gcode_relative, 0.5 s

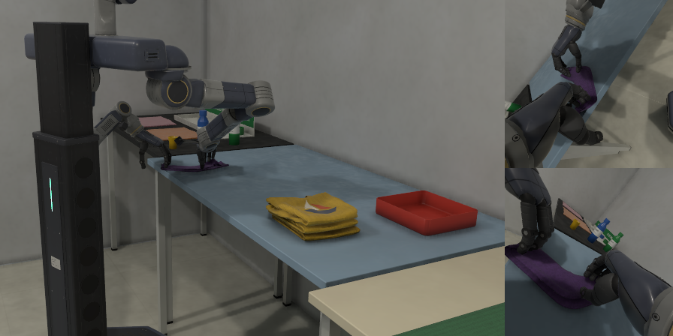R 523 95 24, 29 31 -91, 63 65 43, 21, tips 15 29 124, 21 64 125, 4 65 125, -13 65 122, -28 67 109. L 397 222 15, 4 -5 -100, -65 76 -7, 71, tips 15 -4 124, 21 -90 126, 4 -90 125, -12 -90 122, -28 -90 109. Base. Camera -1016 -1417 564, 75 61 -25, 64 -77 2

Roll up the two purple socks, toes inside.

T1 G91 G1 X0.0 Y0.0 Z0.0 A0.0 B0.0 C0.0 S25.9
T1 M100 (thumb) -0.8 1.4 0.8
T2 G91 G1 X-2.7 Y4.4 Z-1.4 A-1.0 B-0.5 C0.0 S68.4
T2 M100 (thumb) 0.0 -1.9 0.0
T2 M100 (index) 0.0 1.2 0.0
T2 M100 (middle) 0.0 2.6 -0.1
T2 M100 (ring) 0.0 2.1 0.0
T2 M100 (little) 0.0 2.5 0.0
